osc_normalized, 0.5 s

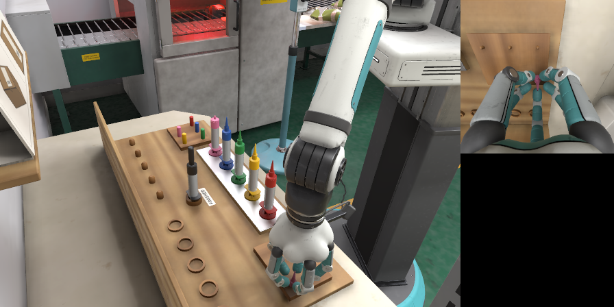R 402 496 52, 0 0 -100, 51 86 0, 23, tips 0 -19 146, 19 -6 146, 11 16 146, -11 16 147, -18 -6 147. Base. Camera 554 879 588, -7 -82 -56, -100 8 1

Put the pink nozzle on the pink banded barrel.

[-0.003, -0.001, -0.043, 0.000, 0.000, 0.000, 0.79, 0.000, 0.022, 0.000, -0.020, 0.006, 0.000, -0.013, -0.021, -0.001, 0.016, -0.023, 0.000, 0.022, 0.010, 0.003, 0.000, 0.000, 0.000]
